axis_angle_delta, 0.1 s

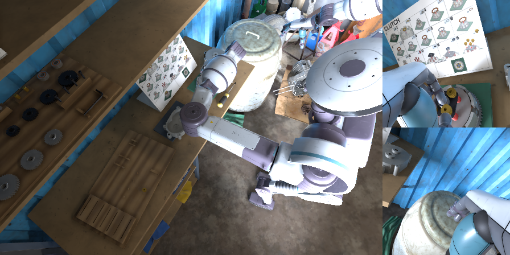R 299 -654 151, -1 0 -100, 94 -35 0, 119, tips 21 -14 152, 30 130 154, 6 130 155. L 648 -244 98, -1 -2 -100, -92 -39 1, 8, tips 24 -38 133, 26 -79 136, 9 -54 93. Base. Camera 324 556 1185, 23 -37 -90, -89 -44 -5

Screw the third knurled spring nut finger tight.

right position: 0.0 0.0 0.0; rotation: 0.32 -0.95 0.06 0.1; thumb: 0.0 0.0 0.0
left position: -0.2 0.0 -0.1; rotation: 0.08 0.00 1.00 21.1; gripper: 0.8; thumb: 0.0 0.0 0.0; index: 0.0 0.1 0.0; middle: 0.0 0.0 -0.1
base: 0.0 0.0 0.0
